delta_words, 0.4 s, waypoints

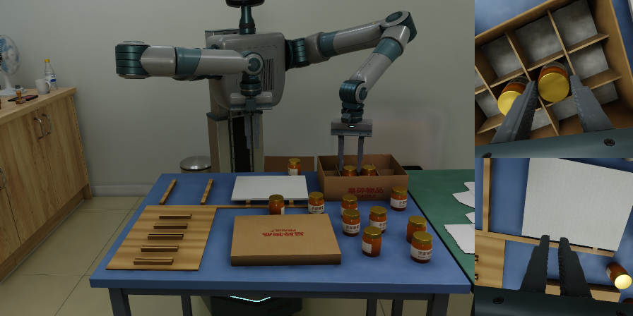R 28 417 1251, -1 100 0, 100 1 -7, 14. L 356 529 1290, 0 100 0, -94 0 33, 47. Base. Camera 603, -2 35 94, 100 5 0

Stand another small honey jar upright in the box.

R right 0 L up 13 open 1 B500500500
